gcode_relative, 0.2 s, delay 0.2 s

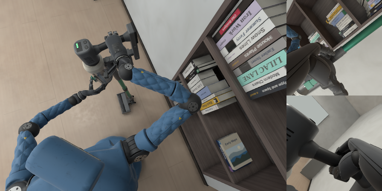R 619 -308 1161, 69 -9 -72, 72 9 69, 2, tips 16 34 121, 24 53 123, 6 53 121, -13 53 119. L 620 -169 786, 73 -66 16, 68 71 -15, 96, tips 17 13 122, 29 -106 123, 6 -107 125, -18 -106 121. Camera 150 -235 1776, 25 -19 -95, -37 -93 8

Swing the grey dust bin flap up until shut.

T1 G91 G1 X0.5 Y2.3 Z0.9 A0.0 B0.0 C0.0 S0.0
T2 G91 G1 X0.1 Y-2.8 Z-1.0 A-0.7 B0.1 C-0.4 S96.0
